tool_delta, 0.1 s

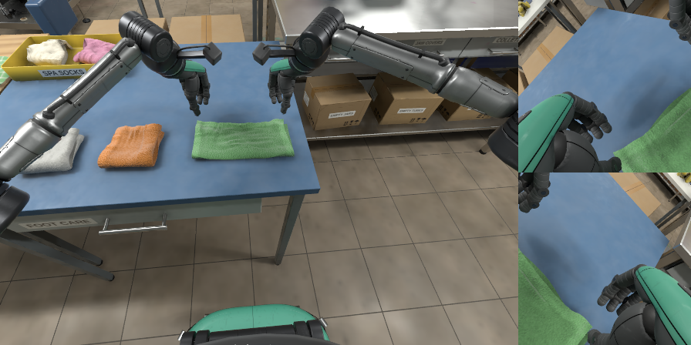R 58 394 488, 1 99 -10, -35 10 93, 32, tips 15 23 124, 21 70 125, 4 70 125, -13 70 121, -28 72 109. L -144 392 476, 1 100 -9, -18 -9 -98, 32, tips 15 -23 124, 21 -70 125, 4 -71 125, -13 -70 122, -28 -72 109. Base. Head -5 47. Camera 1265, 1 82 57, 100 -1 0

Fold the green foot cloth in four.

R502491489495498498499t500499500i500500500m500500500r500500501l500500500 L503509490505499502501t500500500i500500500r500500500l500500500 B500500500
